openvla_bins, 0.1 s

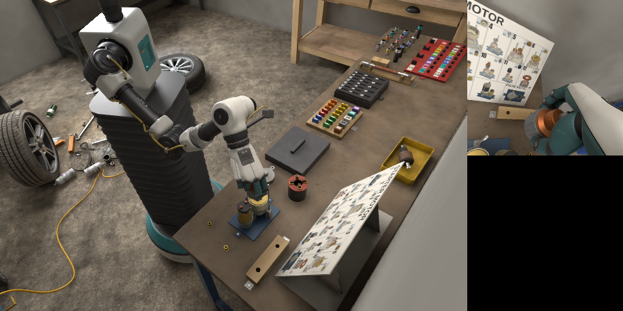R 60 88 860, 10 68 73, 36 66 -66, 41, tips 15 18 124, 23 73 125, 7 74 125, -10 42 56, -22 42 51. Base. Camera 970, -10 -67 -73

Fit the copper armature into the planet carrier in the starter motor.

129 114 138 129 135 135 68 128 128 128 128 128 128 128 128 128 128 128 128 128 128 128 128 128 128
